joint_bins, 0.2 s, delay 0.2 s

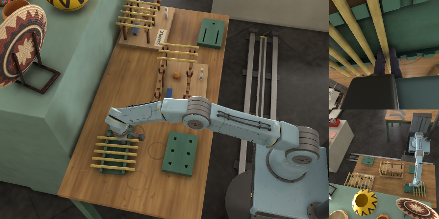R joints 1 70 4 48 -24 73 -24, 758 10 29, 0 0 -100, 10 -99 0, 11. Torso joints 509. Base. Camera 453 585 1294, 11 -52 -85, -98 -19 0

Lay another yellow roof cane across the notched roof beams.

128 120 127 128 126 138 124 0 128 128 128 128
